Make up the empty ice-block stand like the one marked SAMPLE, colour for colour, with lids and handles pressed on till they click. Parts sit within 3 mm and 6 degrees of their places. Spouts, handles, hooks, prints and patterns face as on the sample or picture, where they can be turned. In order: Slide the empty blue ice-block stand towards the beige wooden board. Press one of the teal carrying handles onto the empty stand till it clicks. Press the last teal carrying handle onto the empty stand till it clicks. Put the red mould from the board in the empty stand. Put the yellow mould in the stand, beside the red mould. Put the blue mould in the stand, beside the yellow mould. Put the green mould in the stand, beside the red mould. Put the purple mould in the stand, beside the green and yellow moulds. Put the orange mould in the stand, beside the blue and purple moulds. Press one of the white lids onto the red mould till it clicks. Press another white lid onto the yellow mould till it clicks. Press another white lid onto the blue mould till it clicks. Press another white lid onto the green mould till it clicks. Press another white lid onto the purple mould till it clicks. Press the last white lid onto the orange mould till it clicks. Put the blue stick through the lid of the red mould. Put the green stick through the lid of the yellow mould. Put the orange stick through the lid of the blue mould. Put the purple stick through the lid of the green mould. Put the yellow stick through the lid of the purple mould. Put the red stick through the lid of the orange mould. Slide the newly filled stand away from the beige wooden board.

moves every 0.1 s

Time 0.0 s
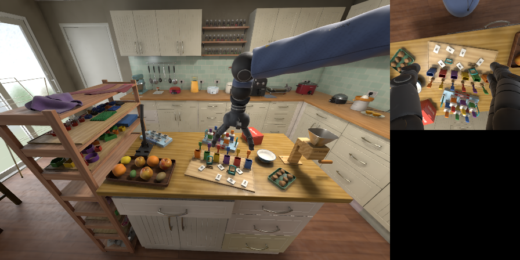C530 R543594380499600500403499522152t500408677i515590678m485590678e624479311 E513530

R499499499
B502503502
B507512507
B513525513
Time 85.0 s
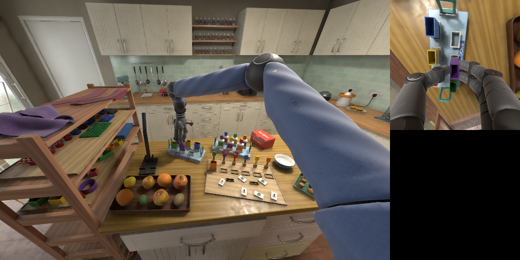C530 R475627434500600497461497408016t500479676i515517678m485518678e557513368 E495530

hold
hold
hold
R500500499
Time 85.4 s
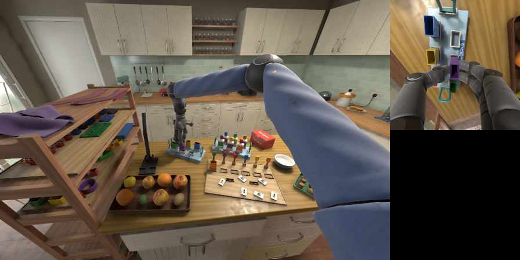C530 R475627435500600497461497408016t500479676i515517678m485518678e557513368 E495530

R500502499
R500504499501501500500
R499504499
R499504498500501500500
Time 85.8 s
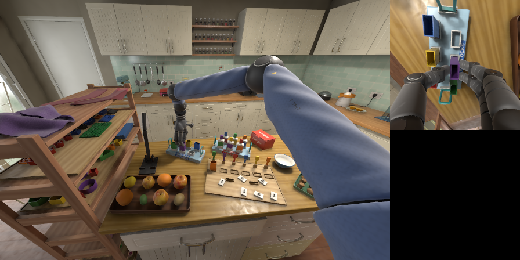C530 R475630435499600498461498408016t500479676i515517678m485518678e558515369 E495530

R499504498500501500500
R499505498500501500500
R499505499500501500500
R499505499
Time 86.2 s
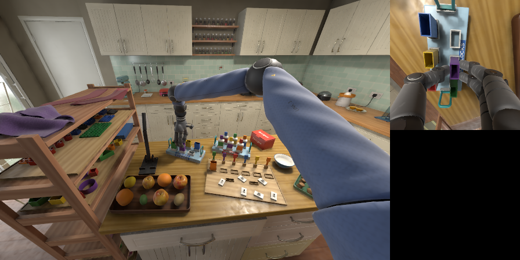C530 R475632435499600498459498409016t500479676i515517678m485518678e558516369 E495530

R499504499500501500500
R499504499
R500504499501501500500
R500504498
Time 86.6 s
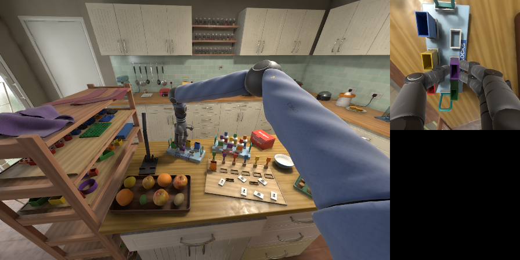C530 R475635435499600498458498409016t500479676i515517678m485518678e558518370 E495530

R499504498
R499499499
R499498499
hold
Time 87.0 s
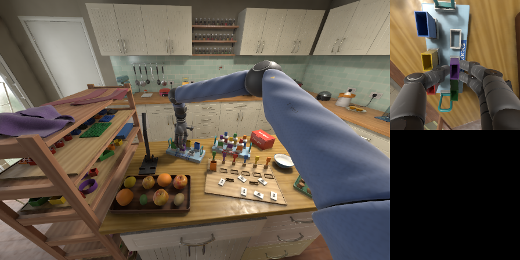C530 R475635435499600498458498409016t500479676i515517678m485518678e558518370 E495530

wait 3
Rt500510497i500492498m500493498
R499498499t500504499i500497499m500497499
Rt500499500i500501500m500501500
R499497498t500498500i500502500m500502500
Rt500497500i500503500m500503500
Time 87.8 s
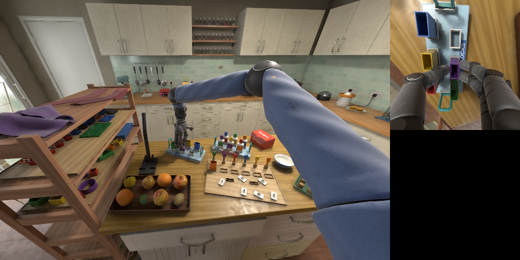C530 R475634435499600498458498409020t500477677i515519679m485520678e558518370 E495530

Rt500496500i500504500m500504500
R499499499t500494500i500508500m500506500
Rt500496500
hold
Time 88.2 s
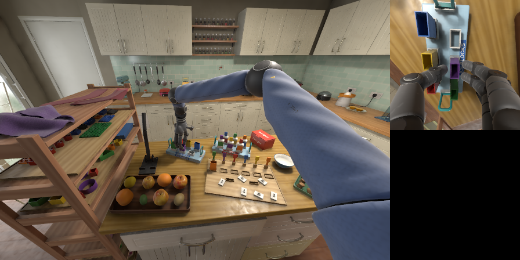C530 R475634435499600498458498409032t500472677i515526679m485526678e558518370 E495530

R499498499t500498500i500504500m500504500
R499493499t500494500i500507500m500507500
R500487498
R506482493
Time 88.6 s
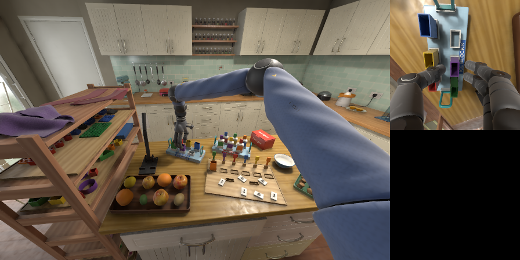C530 R475631434499600499458498409043t500467677i515532679m485532678e559517369 E495530

R514481488500499500500
R527484479500497500500i500500499
R537489471500495500500
R545494466500493499500e550489489
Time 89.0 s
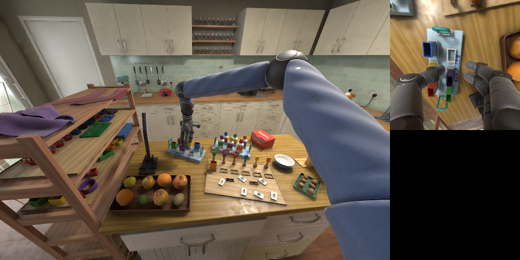C530 R488626425499600500463499407044t500466677i515533678m485533678e573511366 E495530

R547497464500492499500e551491487
R547498463500492499500e552493485
R547500463499492499500e550496484
R547502463499492499500e550498482
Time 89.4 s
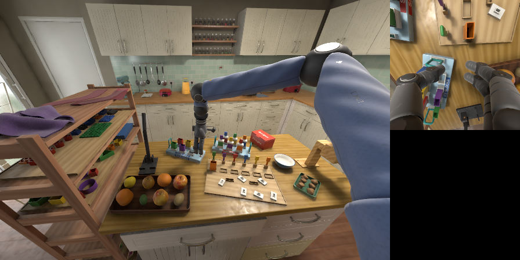C530 R508625410500600501474501403045t500466677i515533678m485533678e596507359 E495530

R546505464499493499500e549502482
R539510469500494500500e541504484
R530514476499496500500e531508489
R518515485499498499500
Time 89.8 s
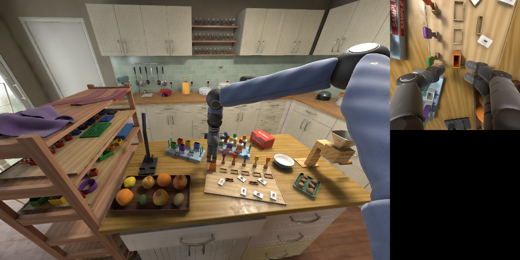C530 R524631399500600501482501402045t500466677i515533678m485533678e613508353 E495530

R507512493
R501506497
hold
hold
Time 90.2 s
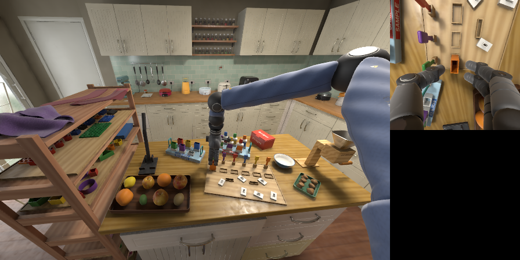C530 R525633398501600500482500402045t500466677i515533678m485533678e615510352 E495530

hold
hold
R499504499500499500500t500505500i500496500m500495500
R499509499
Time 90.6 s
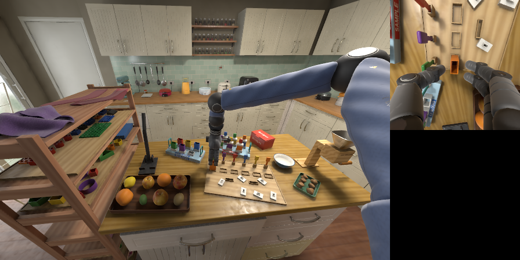C530 R525635398501600500483500402041t500468677i515531678m485531678e615510353 E495530

R499512499500499500500t500505500i500496500m500495500
R499511499t500505500i500496500m500495500
R499509498t500505500i500496500m500495500
R499506498t500505500i500496500m500495500
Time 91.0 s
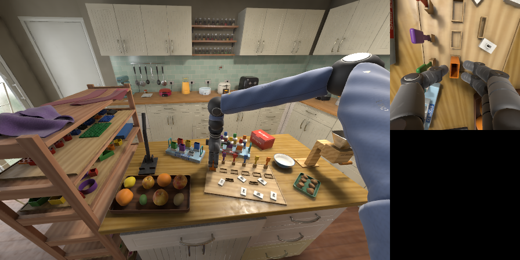C530 R525639398501600500483500401029t500474677i515526678m485525678e615513354 E495530

Rt500505500i500496500m500495500
Rt500505500i500496500m500495500
Rt500505500i500496500m500495500
Rt500505500i500496500m500495500
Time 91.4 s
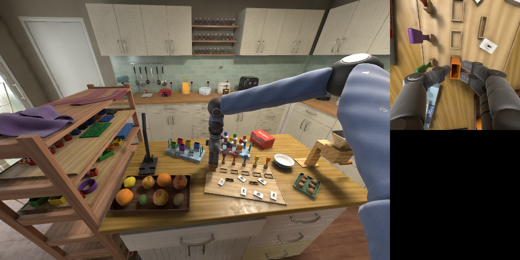C530 R525640398500600500483500401019t500479677i515522678m485520678e615514354 E495530

Rt500501500i500496501m500499500
Ri500496500
R499498499t500504498i500499499m500496498
R499494499t500510496i500497498m500492497
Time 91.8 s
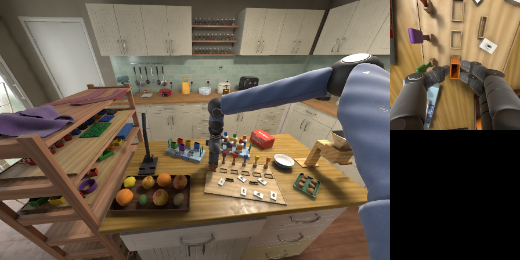C530 R525640398500600500483500401018t500480677i515520678m485519678e615514354 E495530

R499486499t500514495i500494497m500490497
R498474500i500492497m500490497e500485494
R495464503
R486457510500502500500t500511496
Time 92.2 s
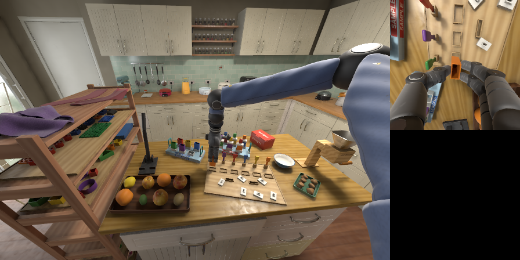C530 R524628399500600500483500401016t500482676i515521678m485519678e615508352 E495530

R477456519499504500500
R466463528499506500500
R460474533499507499500e454491515
R456485536499509500500e446491516
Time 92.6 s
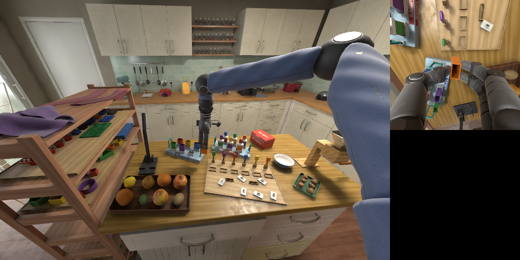C530 R510615412500600498474498403016t500482676i515521678m485519678e601501355 E495530

R456492537499510500500e442490514
R458502535500509500500e445500515
R463512531501507500500e453513517
R474524522501504501500e469522516
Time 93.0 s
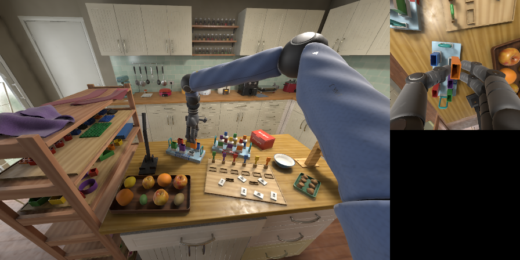C530 R493617426500600497463497407016t500482676i515521678m485519678e578501361 E495530

R484530513501502501500
R493527505
R497516500
R499506498
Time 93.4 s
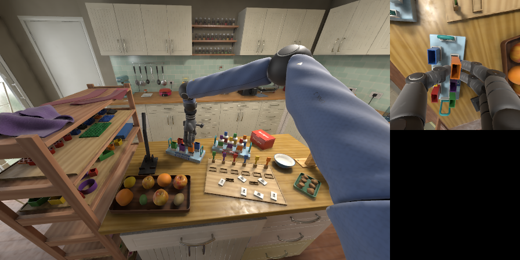C530 R490627428499600497462497408016t500482676i515521678m485519678e573507365 E495530

R499501498
hold
hold
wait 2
R500499499499499500500
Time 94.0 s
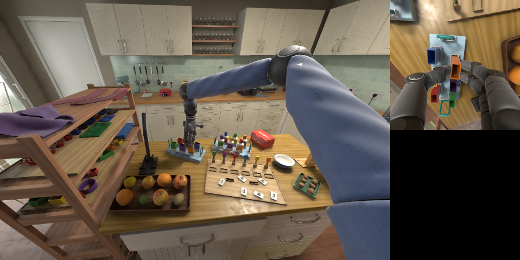C530 R490627428499600497462497408016t500482676i515521678m485519678e574508365 E495530

R501501500498498501500
R501503501498498501500
R500504500
R499505499
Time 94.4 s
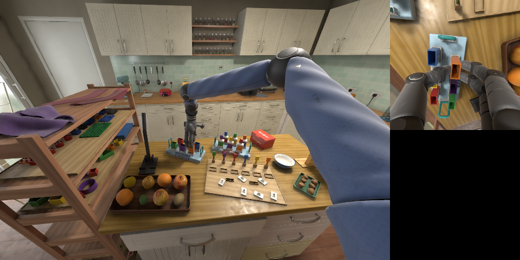C530 R491629429498600495464494407016t500482676i515521678m485519678e573509365 E495530

R499505498
R499504498
R499504499
R499504499
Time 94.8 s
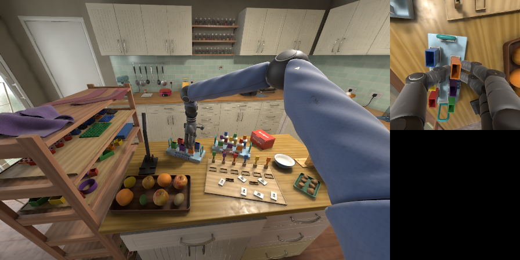C530 R491631429498600495464495407016t500482676i515521678m485519678e573511366 E495530

R499504499
R499504499
R499504498
R499505498
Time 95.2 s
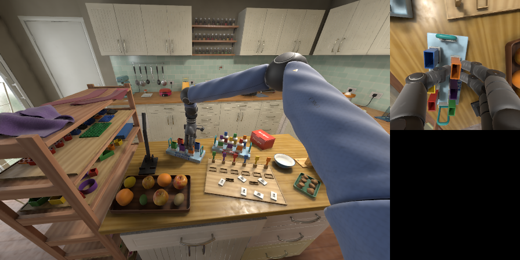C530 R491634429498600495464495407016t500482676i515521678m485519678e573512367 E495530

R499505499
R499505499
R499499498
hold
